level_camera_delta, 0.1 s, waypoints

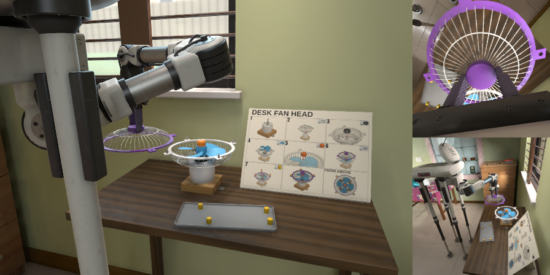R -236 220 1002, -1 100 0, -53 0 85, 52. Base. Camera 1234, -1 26 97, 100 2 0

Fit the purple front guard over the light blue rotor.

R539491514500503500491 B500500500
